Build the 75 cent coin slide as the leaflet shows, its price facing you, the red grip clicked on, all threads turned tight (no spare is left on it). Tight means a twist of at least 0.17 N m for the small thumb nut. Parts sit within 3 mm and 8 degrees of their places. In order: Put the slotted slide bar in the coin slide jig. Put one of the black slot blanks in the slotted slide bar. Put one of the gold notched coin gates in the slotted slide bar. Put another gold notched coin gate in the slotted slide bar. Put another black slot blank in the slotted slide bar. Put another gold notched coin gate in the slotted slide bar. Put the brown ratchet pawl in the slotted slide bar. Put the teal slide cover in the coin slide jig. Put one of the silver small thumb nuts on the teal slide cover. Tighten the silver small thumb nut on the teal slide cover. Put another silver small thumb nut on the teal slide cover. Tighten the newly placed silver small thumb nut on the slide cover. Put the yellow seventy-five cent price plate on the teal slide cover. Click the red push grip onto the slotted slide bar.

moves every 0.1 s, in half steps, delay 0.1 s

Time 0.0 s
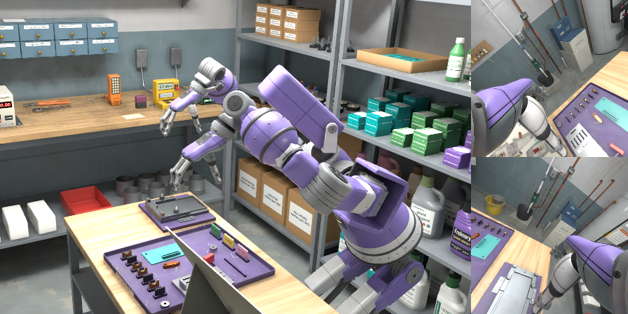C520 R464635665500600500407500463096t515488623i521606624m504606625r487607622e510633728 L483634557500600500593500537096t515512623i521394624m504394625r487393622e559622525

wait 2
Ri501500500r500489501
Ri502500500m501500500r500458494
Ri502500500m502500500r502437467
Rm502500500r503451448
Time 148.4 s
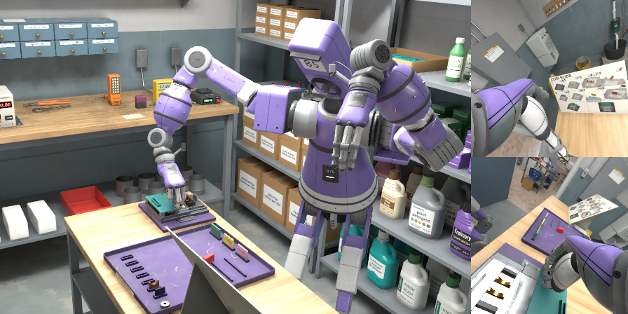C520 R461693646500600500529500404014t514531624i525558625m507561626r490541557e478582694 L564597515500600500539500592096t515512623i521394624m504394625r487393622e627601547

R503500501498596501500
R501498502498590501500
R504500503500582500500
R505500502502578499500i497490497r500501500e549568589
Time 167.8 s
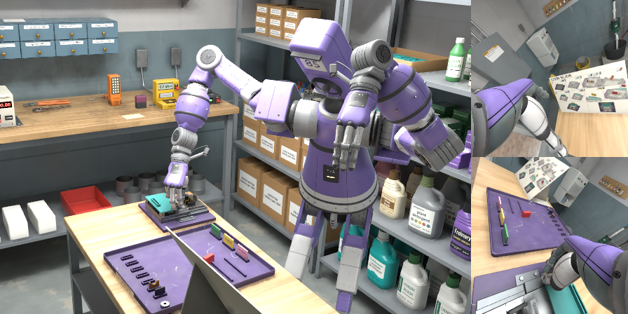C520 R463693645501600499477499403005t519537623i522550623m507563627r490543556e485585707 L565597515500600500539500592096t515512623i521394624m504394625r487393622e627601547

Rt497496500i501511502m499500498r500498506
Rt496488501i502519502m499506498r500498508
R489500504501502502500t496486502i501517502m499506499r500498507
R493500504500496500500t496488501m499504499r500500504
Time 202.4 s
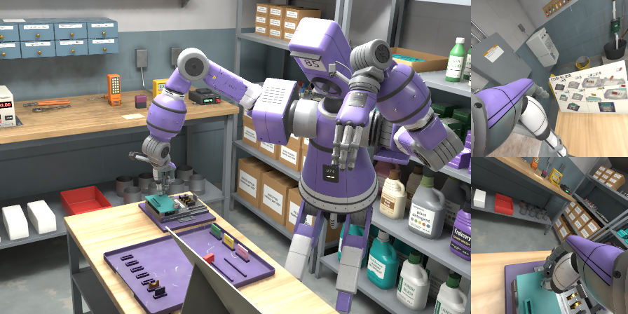C520 R446692671500600500520500598018t515528624i524561625m506561626r490540566e473577652 L565597515500600500539500592096t515512623i521394624m504394625r487393622e627601547

R498502501500586500500t500506499m500496498
R500502500500606500500t501512497i499496498m499492498r500500497
R500502500499616498500t502517495i498494497m499490497
R500502500499616498500r500500497
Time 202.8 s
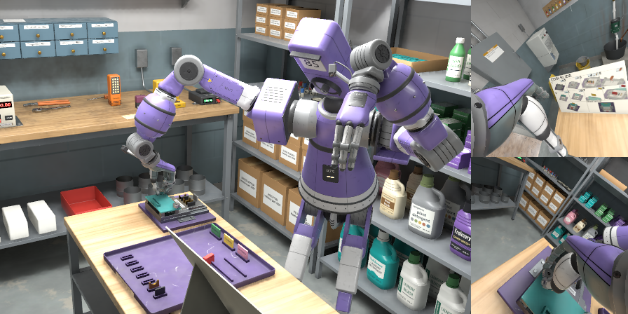C520 R445692671500600501581500558014t515530624i524559625m506560626r490540564e468585663 L564597515500600500539500592096t515512623i521394624m504394625r487393622e627601547

R500500500500616500500i499493498m500491496r500500497
R500500500500614500500t501514496
R500502500498614501500r500500497
R500502500498616501500r500501497
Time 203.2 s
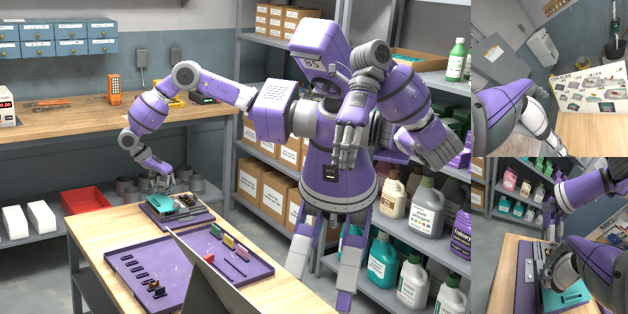C520 R446692671501600500598499479014t515531624i524559625m506560625r490540560e467590674 L564597515500600500539500592096t515512623i521394624m504394625r487393622e627601547

R498500501500614500500
R498500501500616500500
R499500503501616502500r500501498
R499500503501616502500e523462521
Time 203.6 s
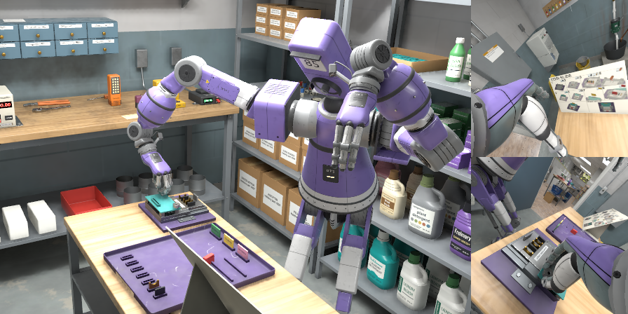C520 R446692671501600500559499419014t515531624i524559625m506560625r490541558e469588679 L565597515500600500539500592096t515512623i521394624m504394625r487393622e627601547

R499502503500614500500
R498500501500616500500m499490496r500501499e530460520
R498500501501616502500
R499500503501610502500e536464535
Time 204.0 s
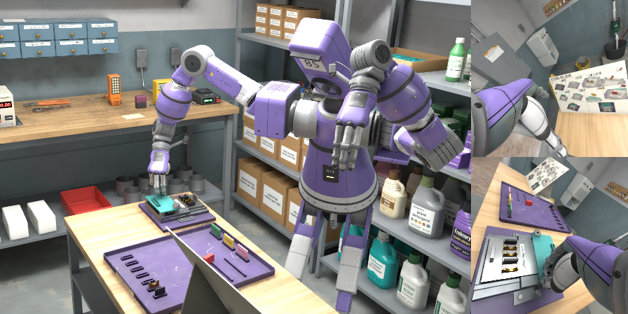C520 R445692671500600499470499405013t516531624i524559625m506559625r490542556e477578686 L565597515500600500539500592096t515512623i521394624m504394625r487393622e627601547

R499500503500596500500
R501500502502582499500e519480514
R503500501502576499500e498482464
R501500502502582499500e476486408
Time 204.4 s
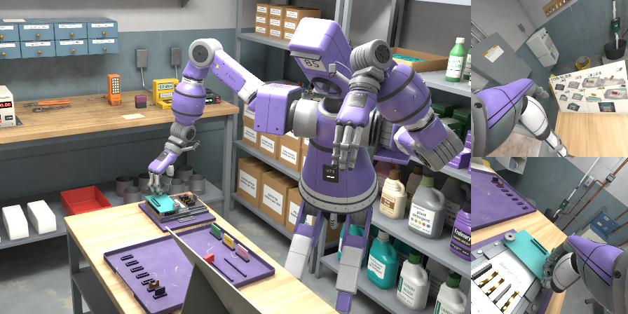C520 R445692671500600499419499442013t515531624i524559625m506560625r490543556e480573687 L564597516500600500539500592096t515512623i521394624m504394625r487393622e627601547

R501500502500588500500e467494374
R501502502501586502500t499513496i498493497r500501500e472502371
R501502502503572501500e484506392
R501500502502548499500e493506422
